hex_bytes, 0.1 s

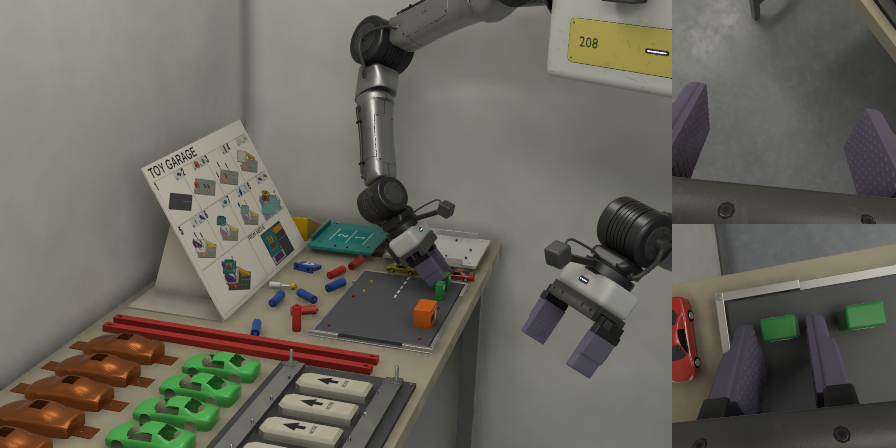R 203 684 1786, 61 76 -21, -31 0 -95, 31. L 292 543 1170, -53 82 -21, -36 0 93, 94. Base. Camera 724, 1 31 95, 100 -2 0

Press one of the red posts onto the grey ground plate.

8118017EC800800800AC7800800800800800800000800800800
